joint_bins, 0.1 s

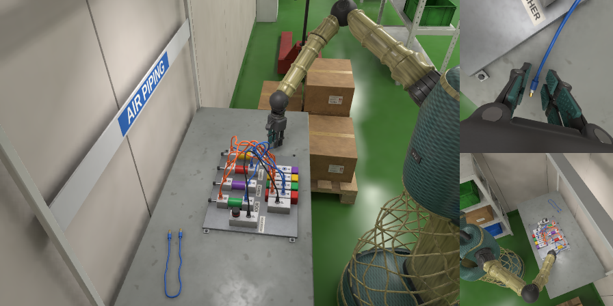R joints 134 60 15 116 -85 -49 -170, 605 -452 32, 3 1 -100, 51 -86 1, 30. Torso joints 715. Base. Camera 864 862 1078, -2 -77 -64, -100 6 -4

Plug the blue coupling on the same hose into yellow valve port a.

124 126 128 127 127 131 129 68 128 128 128 128
